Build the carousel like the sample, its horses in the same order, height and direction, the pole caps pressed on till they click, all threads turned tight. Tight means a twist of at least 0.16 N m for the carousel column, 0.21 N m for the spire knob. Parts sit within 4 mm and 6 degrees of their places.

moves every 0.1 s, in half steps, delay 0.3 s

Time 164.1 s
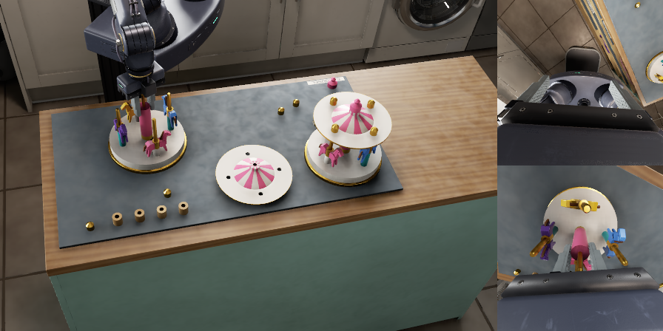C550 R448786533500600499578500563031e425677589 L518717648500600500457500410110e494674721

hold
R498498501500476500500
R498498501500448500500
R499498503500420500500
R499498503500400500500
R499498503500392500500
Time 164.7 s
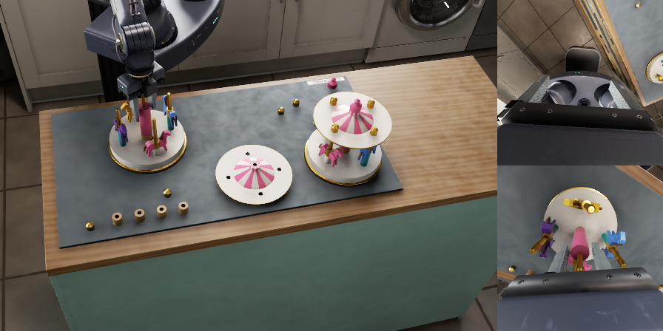C550 R448786533500600500569500572042e425677589 L518717648500600500457500410110e494674721

R499498503500388500500
R498500501500386500500
R498500501500386500500
R499498503500388500500
R499498503500388500500
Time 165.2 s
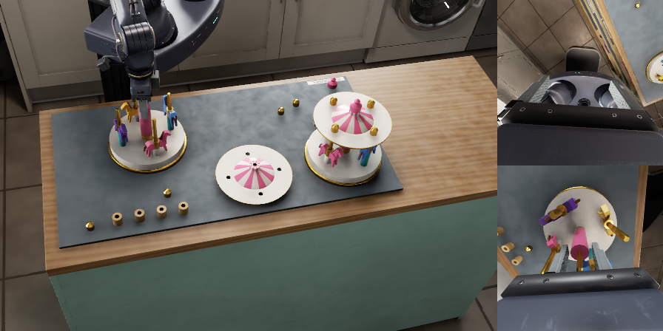C550 R448786533500600500480500598042e424677589 L518717648500600500457500410110e494674721

R499498503500384500500
R498498501500388500500
R498498501500388500500
R499498503500388500500
R499498503500386500500
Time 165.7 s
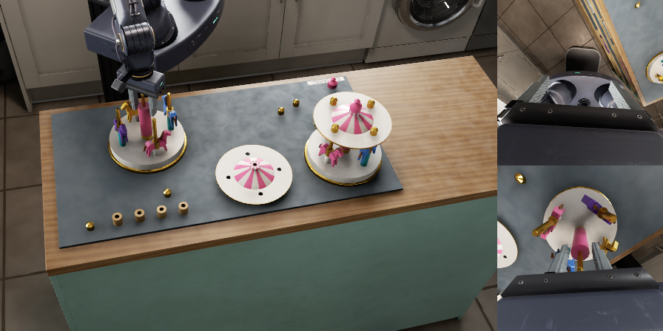C550 R448786533500600500404500529042e425677589 L518717648500600500457500410110e494674721

R498500501500390500500
R498500501500410500500
R499498503500436500460
R499498503500466500460
R499498503500488500460
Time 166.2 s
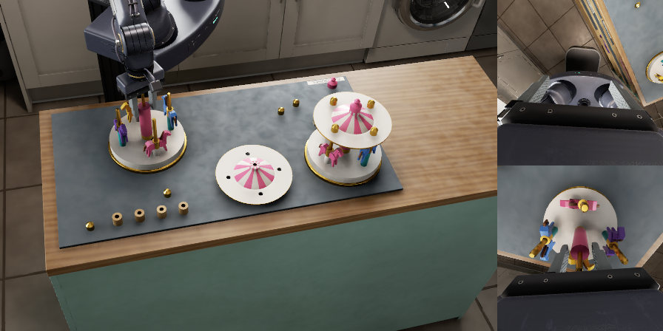C550 R448786533500600501426500433042e425677588 L518717648500600500457500410110e494674721

R498498501500498500466
R499498503500504500500
R499498503500524500500
R499498503500548500500
R499498503500578500500
